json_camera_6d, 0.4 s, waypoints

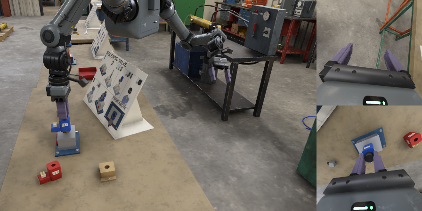R -355 30 964, -5 89 45, 12 45 -88, 27. L 341 -140 1393, 9 96 -27, -90 -4 -44, 94. Base. Camera 619, 5 -89 -45
{"right": {"position": [-0.355, 0.030, 0.964], "rotation": [0.992, -0.010, 0.126, 0.117, 0.454, -0.883], "gripper": 0.027}, "left": {"position": [0.341, -0.140, 1.393], "rotation": [0.433, -0.282, -0.856, -0.897, -0.041, -0.440], "gripper": 0.094}, "base": [0.000, 0.000, 0.000]}

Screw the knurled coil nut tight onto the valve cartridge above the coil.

{"right": {"position": [-0.355, 0.030, 0.964], "rotation": [0.876, 0.257, -0.409, -0.481, 0.378, -0.791], "gripper": 0.000}, "left": {"position": [0.341, -0.141, 1.393], "rotation": [0.433, -0.282, -0.856, -0.897, -0.041, -0.440], "gripper": 0.094}, "base": [0.000, 0.000, 0.000]}
